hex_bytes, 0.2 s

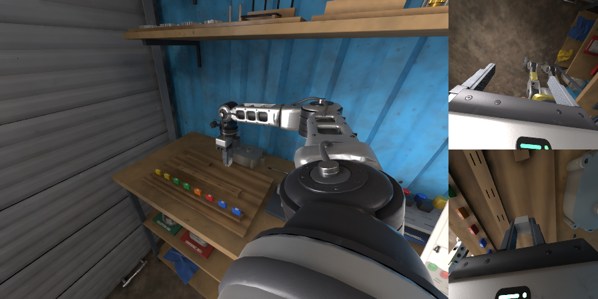R 16 405 568, 0 100 0, 53 0 85, 26. L -413 154 -186, 0 100 0, 53 0 85, 110. Base. Head -58 32. Camera 508, 0 53 85, 100 0 0

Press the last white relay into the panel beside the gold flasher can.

5F590D7BD800800800FFF800800800800800800000800800800800800
